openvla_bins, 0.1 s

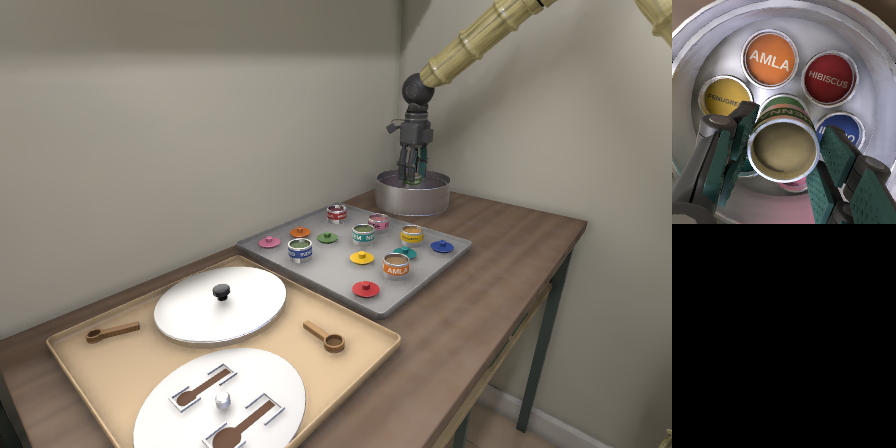R 225 -151 1128, 1 92 39, 66 -30 69, 50. Base. Camera 408, -1 -92 -40

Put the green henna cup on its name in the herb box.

128 131 129 126 129 126 92 128 128 128
